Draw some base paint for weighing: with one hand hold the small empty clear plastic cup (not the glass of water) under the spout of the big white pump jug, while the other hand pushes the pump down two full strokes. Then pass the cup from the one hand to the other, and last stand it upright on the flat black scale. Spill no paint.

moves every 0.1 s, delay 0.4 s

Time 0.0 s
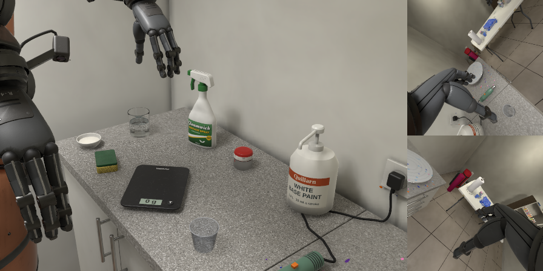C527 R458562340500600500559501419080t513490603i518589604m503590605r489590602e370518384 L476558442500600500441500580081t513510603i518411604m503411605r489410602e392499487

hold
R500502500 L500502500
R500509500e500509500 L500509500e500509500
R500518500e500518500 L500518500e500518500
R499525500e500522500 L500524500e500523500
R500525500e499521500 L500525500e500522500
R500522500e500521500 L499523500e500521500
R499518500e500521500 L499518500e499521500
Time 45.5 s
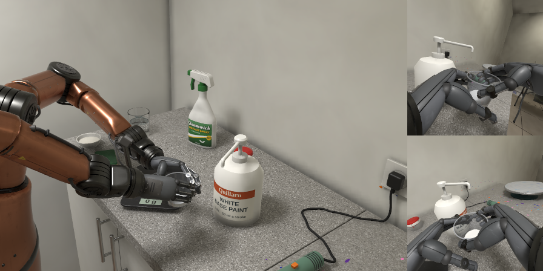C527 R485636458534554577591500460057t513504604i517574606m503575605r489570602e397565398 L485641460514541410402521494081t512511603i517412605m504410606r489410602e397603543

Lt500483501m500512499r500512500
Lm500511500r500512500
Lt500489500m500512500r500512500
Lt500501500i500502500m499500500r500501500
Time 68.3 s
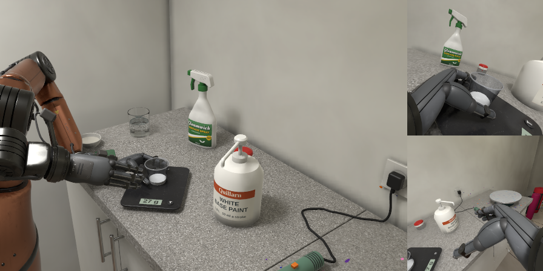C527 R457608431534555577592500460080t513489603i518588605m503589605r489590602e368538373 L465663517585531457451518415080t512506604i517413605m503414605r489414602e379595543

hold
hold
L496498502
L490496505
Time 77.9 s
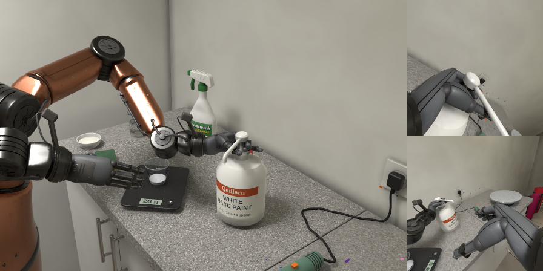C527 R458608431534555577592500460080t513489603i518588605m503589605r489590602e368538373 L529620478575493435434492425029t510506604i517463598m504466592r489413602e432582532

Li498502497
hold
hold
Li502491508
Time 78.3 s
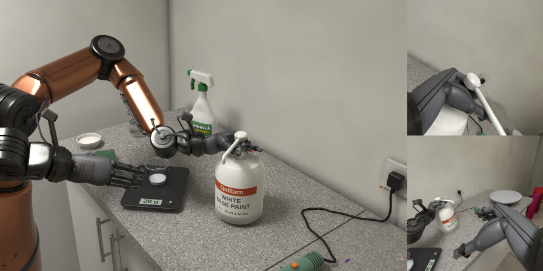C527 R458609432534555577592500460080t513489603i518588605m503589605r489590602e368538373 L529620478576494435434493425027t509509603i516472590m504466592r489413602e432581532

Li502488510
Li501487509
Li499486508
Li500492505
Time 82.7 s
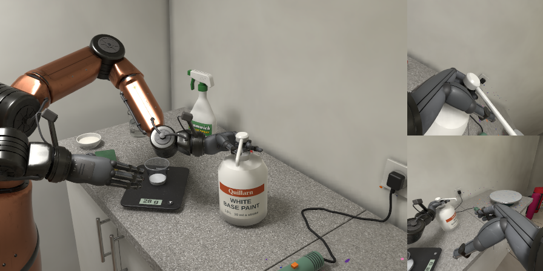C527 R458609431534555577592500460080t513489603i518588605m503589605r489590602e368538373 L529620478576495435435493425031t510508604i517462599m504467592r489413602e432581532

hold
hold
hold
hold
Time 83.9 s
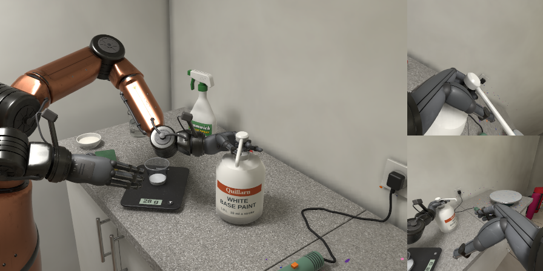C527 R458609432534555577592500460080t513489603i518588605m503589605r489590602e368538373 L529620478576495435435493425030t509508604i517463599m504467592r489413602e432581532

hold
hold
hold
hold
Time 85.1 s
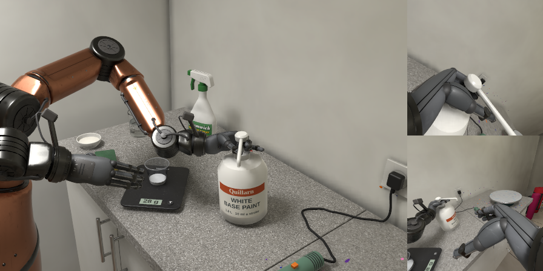C527 R458608431534555577592500460080t513489603i518588605m503589605r489590602e368537373 L531620478576494435435492425028t511508604i517469595m504467592r489413602e432583532

L519493509501502501500e506501496
L520494510501503501500e506500496
L521492510502504500500e508501495
L521492510502503500500e510504494
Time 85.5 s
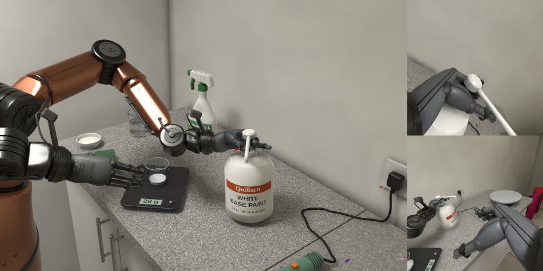C527 R458608431534555577592500460080t513489603i518588605m503589605r489590602e368537373 L537619481574492434433492426028t511508604i517469595m504467592r489413602e433585532

L522492510501503500500e510505494
L522493510501503500500e509504494
L522491510502503500500e511505493
R497499499e501500500 L522492509502503500500e511510492
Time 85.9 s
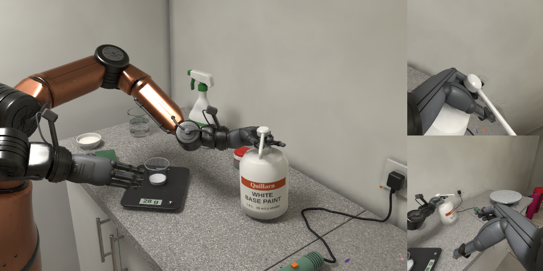C527 R458609432534555577592500460080t513489603i518588605m503589605r489590602e368538373 L545619485571492430430491429028t510508604i517469595m504467592r489413602e435587531

L522492509501503500500e515506489
L522493508501503500500e517501487
Re499501500 L522492507502502500500e517504486
Re499502500 L520493506502502500500e516507486
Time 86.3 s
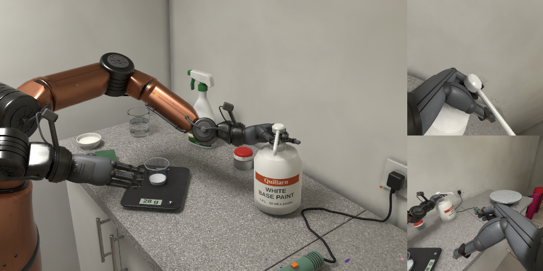C527 R458609432534555577592500460080t513489603i518588605m503589605r489590602e368538373 L555619489568492427427491433028t510508604i517469595m504467592r489413602e439592529

L518491506502502500500e516501486
L516492505e517497485
L514493505501501500500e515496485
L511493504501501500500e514495486
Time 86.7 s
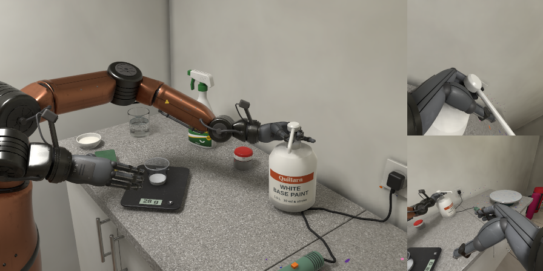C527 R458609431534555577592500460080t513489603i518588605m503589605r489590602e368538373 L566620492565492424424491436028t510508604i517469595m504467592r489413602e444597524

L508492503501501500500e511495488
Re501498499 L504491501e508498491
Re500500500 L501494500e505499494
L500494500502500500500i500501499e504496497
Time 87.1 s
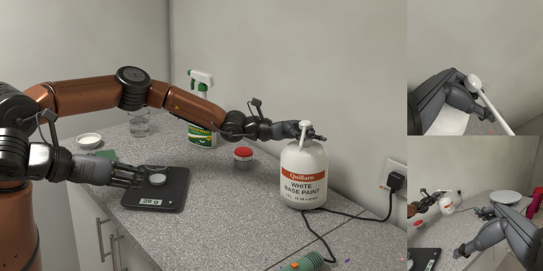C527 R458609431534555577592500460080t513489603i518588605m503589605r489590602e368538373 L573619495563492422422491438028t510508604i517469595m504467592r489413602e451598517

L499493500503500500500i499503498e502495499
Re499500500 L497495500i499504497e501499499
L497498500504500500500i499505497e501498500
L497499501505500500500e502498500
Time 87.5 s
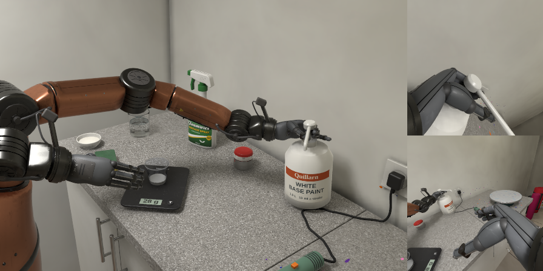C527 R458609431534555577592500460080t513489603i518588605m503589605r489590602e368537373 L576619495562492422421491439028t510508604i517469595m504467592r489413602e455598513

L498498500505500500500e500498500
L498500499504500501500e501500500
L498502498504500501500e502499499
Re500499500 L498503499504500501500e502502498
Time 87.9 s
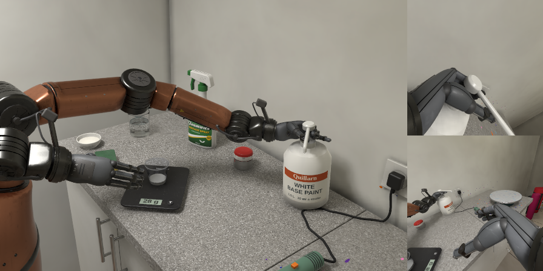C527 R458609432534555577592500460080t513489603i518588605m503589605r489590602e368538373 L576621496562494422421493439026t510509604i516473592m504467592r489413602e455598513

L498507499502500500500e502502498
L498508499e501502498
L499506499502500501500e501502499
hold
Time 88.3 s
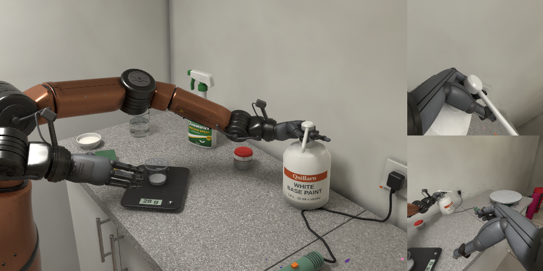C527 R457608431534555577592500460080t513489603i518588605m503589605r489590602e368537373 L575621496562497421421496438025t512508604i516474592m504467592r489413602e455599512

hold
hold
hold
hold
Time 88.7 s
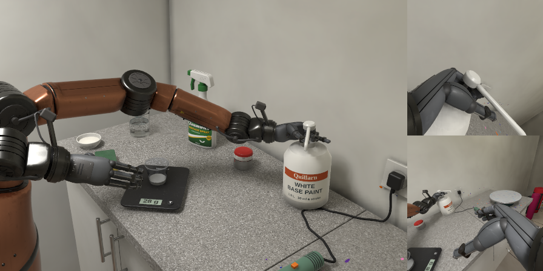C527 R457608431534555577592500460080t513489603i518588605m503589605r489590602e368538373 L575622496561498421421497439025t513508604i516473592m504467592r489413602e456599511

hold
hold
hold
hold
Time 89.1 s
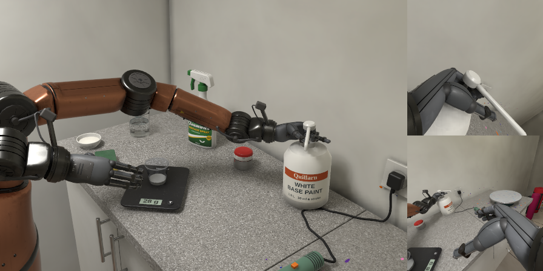C527 R457608431534555577592500460080t513489603i518588605m503589605r489590602e368538373 L575622496561498421421497439025t513508604i516473592m504467592r489413602e456599511

hold
hold
hold
Lt500490501i502483509m499486508r500511500
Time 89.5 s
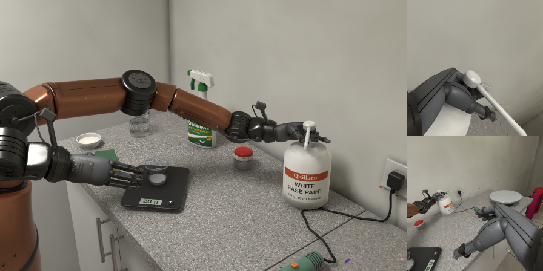C527 R457608431534555577592500460080t513489603i518588605m503589605r489590602e368538373 L575622496561498421421497439025t513508604i516473592m504467592r489413602e456599511

Lt500498500i502434510m499450513r500501500
Lt500502500i502424501m499456512r500498500
Li499436484m500466503
Li498482493m500485499r500497500
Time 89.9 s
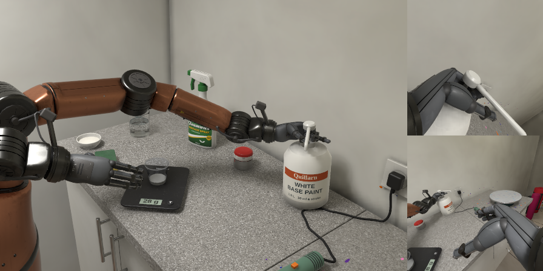C527 R457608431534555577592500460080t513489603i518588605m503589605r489590602e368538373 L575622496561498421421497439026t513506604i516470594m504464594r489416602e456599511

Li499512506m500493499
Li500519510
Li501514507
hold
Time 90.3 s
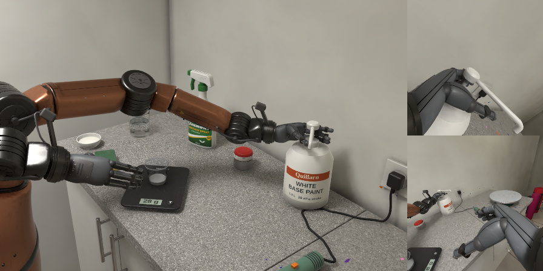C527 R457608431534555577592500460080t513489603i518588605m503589605r489590602e368538373 L575623496561498421421497439081t513507604i518394595m503419606r489414602e456599511

Li500503501r500501500
hold
L499500501
L497500503r500501500
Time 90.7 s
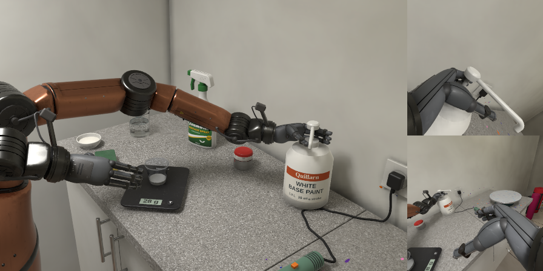C527 R457608431534555577592500460080t513489603i518588605m503589605r489590602e368538373 L575623496562499421421497439081t513508604i518412605m503414605r489412602e456599512

L494499507501499500500
L490498513502499501500
L485497519503499501500
L480497525504498501500
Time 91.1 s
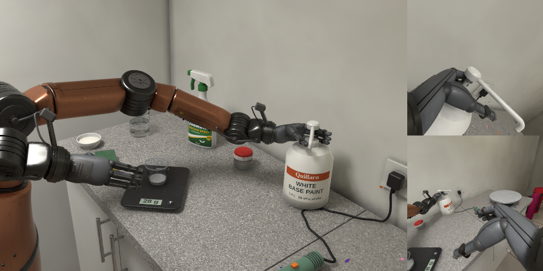C527 R457608431534555577592500460080t513489603i518588605m503589605r489590602e368538373 L575624496562499421421497439081t513507604i517414605m503414605r489413602e455599512

L475496527505497502500e476484525
L470489522505497503500e469480529
Re500500500 L465481512505496503500e462480530
L463475503505496503500
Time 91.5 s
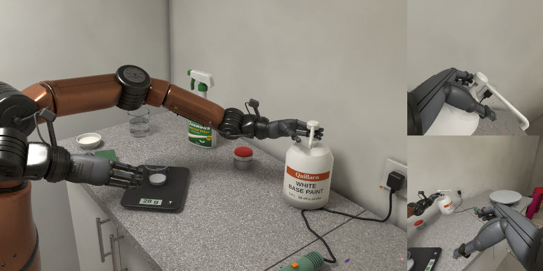C527 R457608431534555577592500460080t513489603i518588605m503589605r489590602e368538373 L569623504563503423423498436081t513507604i517414605m503414605r489413602e449597519

L464474497505497503500
L469478495504497503500
L475483496502497503500
L482488498501497502500
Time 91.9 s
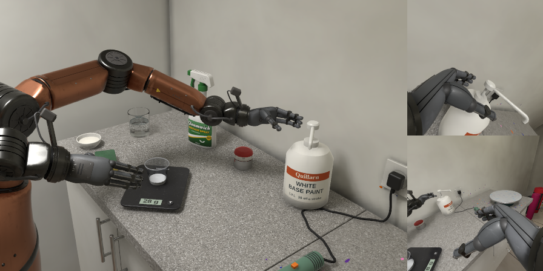C527 R457608431534555577592500460080t513489603i518588605m503589605r489590602e368538373 L555617511568511428427500431081t513507604i517414605m503414605r489413602e434587531

L489492500501498501500
L495496500
hold
hold
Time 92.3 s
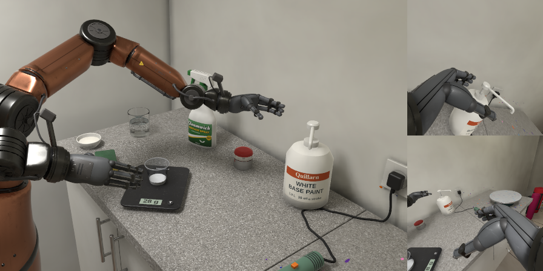C527 R457608431534555577592500460080t513489603i518588605m503589605r489590602e368538373 L544609509571516431431500428081t513507604i517414605m503414605r489413602e427568532

L500500500
hold
hold
hold
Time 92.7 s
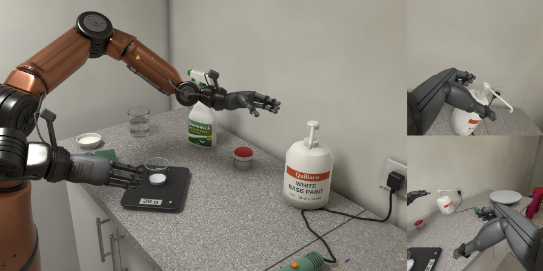C527 R457608431534555577592500460080t513489603i518588605m503589605r489590602e368538373 L543608509571517432431500428081t513507604i517414605m503414605r489413602e426566531

hold
hold
hold
hold
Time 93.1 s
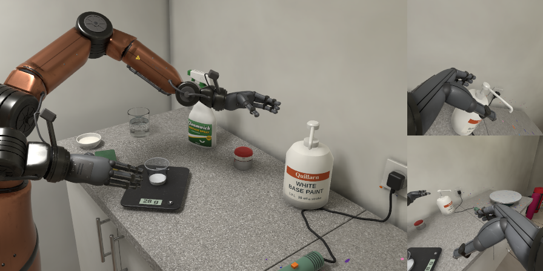C527 R457608431534555577592500460080t513489603i518588605m503589605r489590602e368538373 L543608509571517432431500428081t513507604i517414605m503414605r489413602e426566531

hold
hold
hold
hold
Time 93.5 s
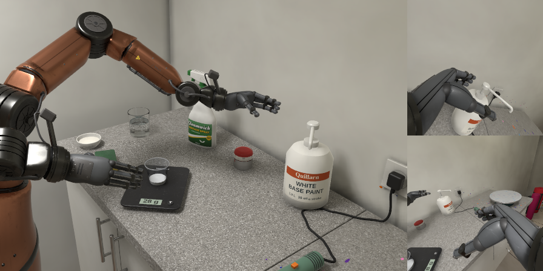C527 R457608431534555577592500460080t513489603i518588605m503589605r489590602e368538373 L543608509571517432431500428081t513507604i517414605m503414605r489413602e426566531

hold
hold
hold
hold
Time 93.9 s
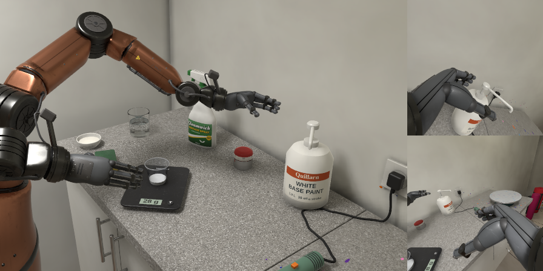C527 R457608431534555577592500460080t513489603i518588605m503589605r489590602e368538373 L543608509571517432431500428081t513507604i517414605m503414605r489413602e426566531

hold
hold
hold
hold
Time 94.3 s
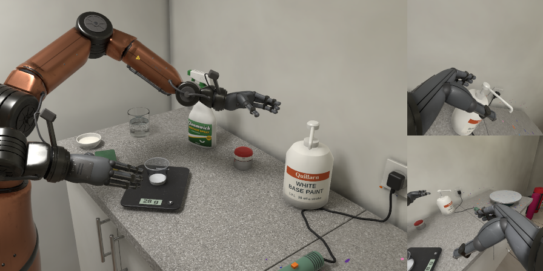C527 R457608431534555577592500460080t513489603i518588605m503589605r489590602e368538373 L543608509571517432431500428081t513507604i517414605m503414605r489413602e426566531

hold
hold
hold
hold
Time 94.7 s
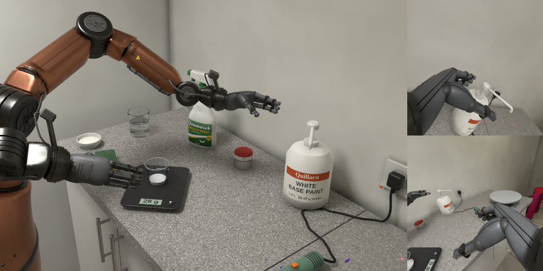C527 R457608431534555577592500460080t513489603i518588605m503589605r489590602e368538373 L543608509571517432431500428081t513507604i517414605m503414605r489413602e426566531

done
